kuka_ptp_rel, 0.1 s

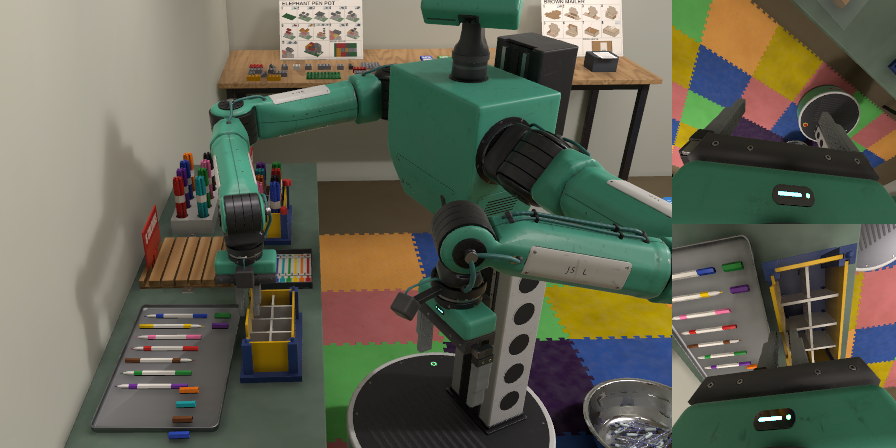R joints 86 8 -94 85 -94 85 10, 575 66 101, 0 -1 -100, -92 40 0, 17. L joints 131 89 -118 113 96 -101 25, 437 516 250, 0 0 -100, 0 -100 0, 110. Torso joints 587. Base. Camera 880 1067 850, -39 -79 -48, -90 44 0

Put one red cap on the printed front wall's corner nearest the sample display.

R: PTP_REL {A1 0.71, A2 2.54, A3 0.98, A4 2.67, A5 0.58, A6 0.06, A7 0.06}
L: PTP_REL {A1 0.00, A2 -0.06, A3 0.00, A4 0.03, A5 0.02, A6 0.00, A7 0.07}
